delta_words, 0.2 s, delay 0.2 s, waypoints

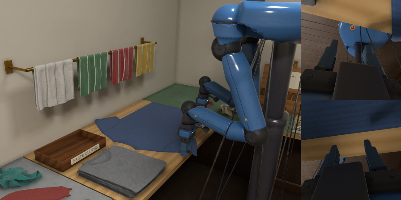R 347 692 1688, 0 100 0, 49 0 87, 56. L 190 692 1229, 0 100 0, 49 0 87, 56. Base. Camera 769, 1 33 94, 100 -2 0

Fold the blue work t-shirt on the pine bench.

R left 1 away 1 tipaway 0 L right 0 B530367472
